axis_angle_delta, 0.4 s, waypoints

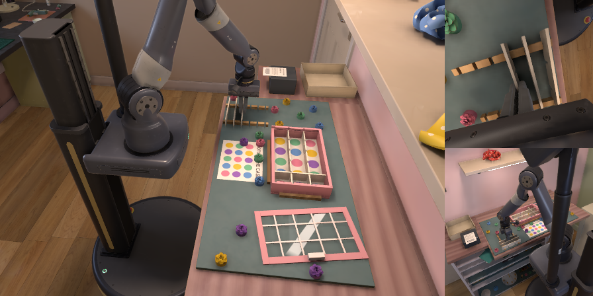R 365 226 38, 0 0 -100, -100 1 0, 4. Base. Camera 391 -794 734, -8 75 -66, 99 10 0

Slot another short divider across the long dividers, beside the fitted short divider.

position: 0.1 0.0 1.3; gripper: 0.0
base: 0.0 0.0 0.0
